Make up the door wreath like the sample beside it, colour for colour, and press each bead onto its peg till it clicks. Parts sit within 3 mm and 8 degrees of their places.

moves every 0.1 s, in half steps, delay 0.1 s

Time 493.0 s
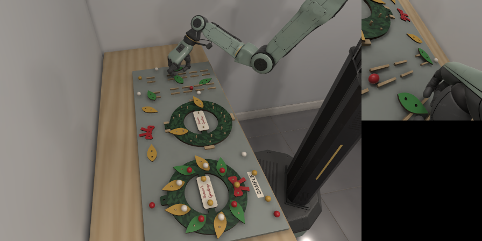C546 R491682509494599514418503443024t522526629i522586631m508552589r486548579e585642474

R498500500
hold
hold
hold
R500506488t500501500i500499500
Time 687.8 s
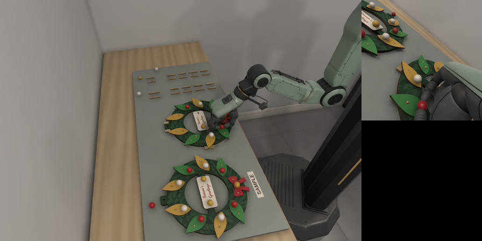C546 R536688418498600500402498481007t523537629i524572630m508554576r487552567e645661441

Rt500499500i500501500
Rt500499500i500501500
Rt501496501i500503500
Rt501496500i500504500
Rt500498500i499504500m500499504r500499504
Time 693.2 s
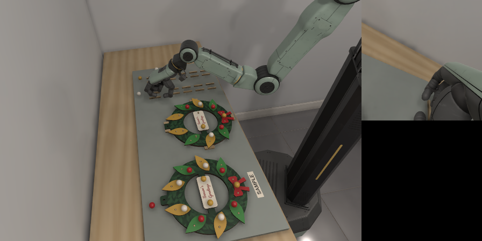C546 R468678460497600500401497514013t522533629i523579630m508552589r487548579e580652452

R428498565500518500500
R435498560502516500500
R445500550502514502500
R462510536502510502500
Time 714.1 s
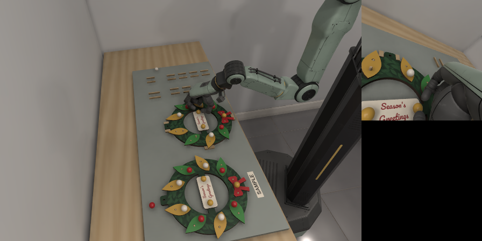C546 R513685441498600501411498545013t523534629i524578631m508553583r487549573e621661448

R474496508503500505500r500500503
R481504507
R491508503502500502500m500500501r500500501
R500510500
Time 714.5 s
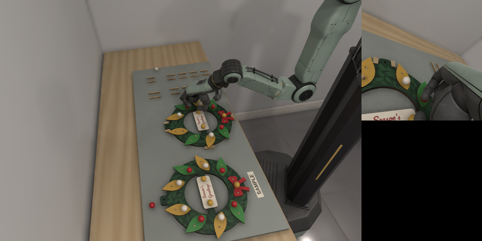C546 R508683443494600503411494545013t522534629i524579631m507553589r487549579e618661447

R502510500
R500514500i500499499
R500516500
R500514500500500500500
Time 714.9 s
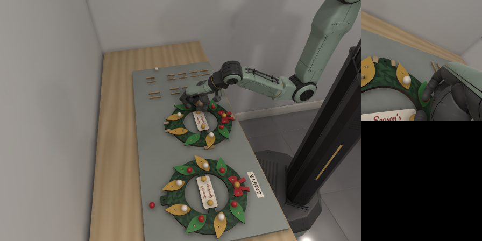C546 R508684443494600503411493545011t522535627i524579631m508553590r487549580e619661448

hold
Rt500498503
hold
R498510502t500497503i499501500
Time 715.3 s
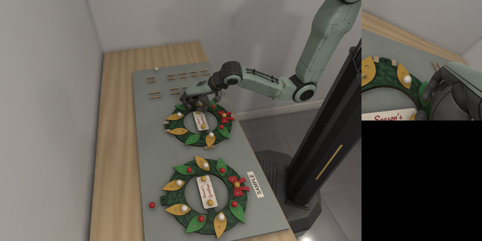C546 R508684443494600503411493545011t522535627i524579630m508553590r487549580e619661448

R497492506t500496503
R493474515t501496503
R479470539t500499501
R469480566t500501499
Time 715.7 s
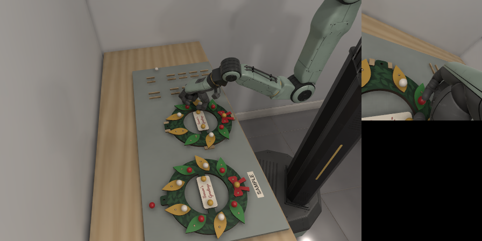C546 R508681444494600503411493545015t522532630i523580630m508553590r487549580e618661447

R460490583500500500500t500502499
R457498590500500498500
R456500592
R457500590500500500500
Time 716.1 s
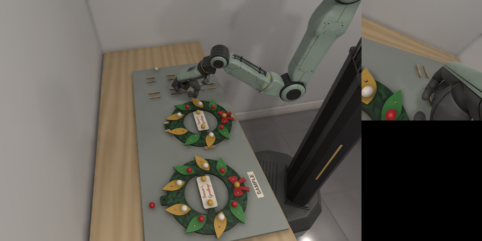C546 R498679464495600502411495544014t522533629i523580630m508553590r487548580e609660448

R457498590
R457498590500502500500
R456500592
R455500590500500500500
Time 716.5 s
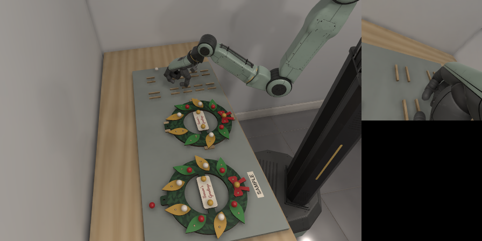C546 R490679481496600501411496545014t523533629i523580630m508553590r487548580e598658454

R455498590
R457498590
R457500590502500500500
R455500590500500498500
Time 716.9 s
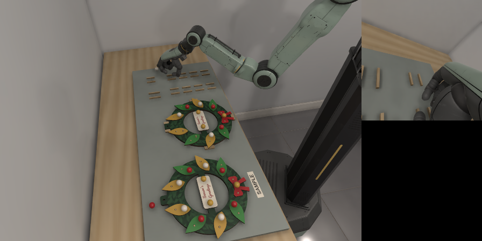C546 R479679504496600501410496544014t523533629i523580630m508553590r487548580e586654462

R455500588
R457500586
R461500577
R467500565502502500500
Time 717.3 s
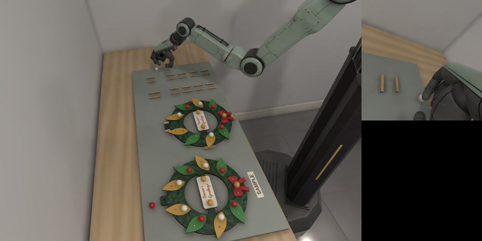C546 R470679521498600500410498544014t523533629i523580630m508553590r487548580e574646473

R476510547
R483518530
R492514513
hold
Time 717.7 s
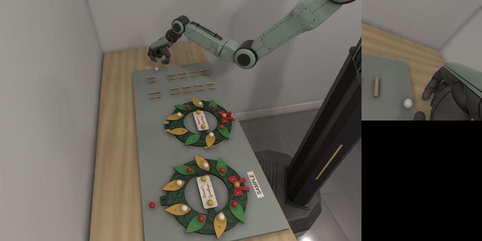C546 R465681533498600500411498545014t523533629i523580630m508553590r487548580e567640480

R500500498
R500500498500500500500
hold
hold
R485510493
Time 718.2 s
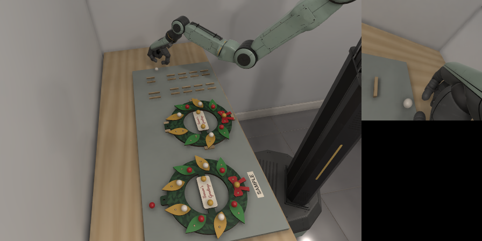C546 R464682533498600501411498545014t523533629i523580630m508553590r487548580e567640480

R474520488
R476526488
R483528491
R492528497
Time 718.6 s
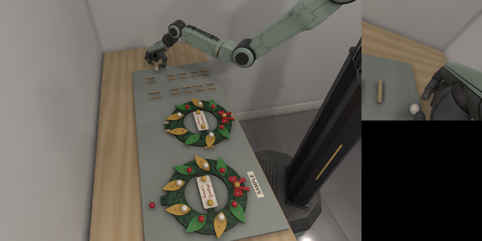C546 R460685532498600501411498545014t523533629i523580630m508553590r487548580e565638480

R500524500
R502520500
R502518500
R500510500
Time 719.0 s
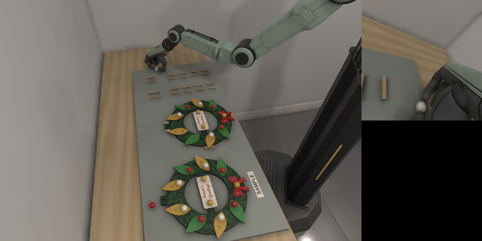C546 R459691531498600501411498545013t523533629i523580630m508553590r487548580e565638480

hold
R500506500
hold
Rt500501500i500499500
Rt500504500i501495500
hold
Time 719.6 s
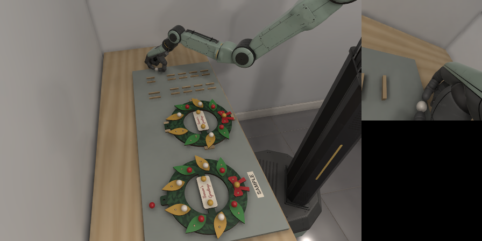C546 R459692531498600501411498545014t522533629i523579630m508553590r487548580e565638480

Rt500504500
Ri500496500
Rt500503500i500496500
Rt500503500i500496500
Rt500499500i500498500
Rt500501499m500500499
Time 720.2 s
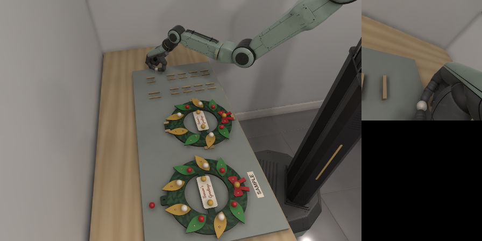C546 R459692531498600501411498545007t522537629i524573630m508553590r487548580e565638480

Rt500503498i500497498m500500496r500500497
Rr500500496
Rt500504499i500496499m500500496
Rm500500496r500500497
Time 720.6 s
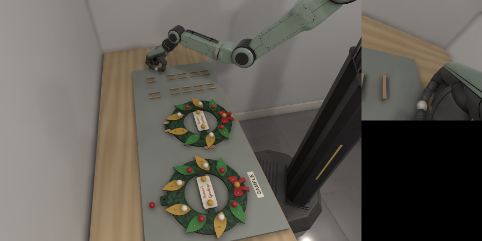C546 R459692531498600501411498545006t522537628i524572630m508553587r487549578e565638480

Rm500500496r500500497
Ri501496499m500500496r500500497
R502504498m500500496r500501497
R502496498m500500496r500501497
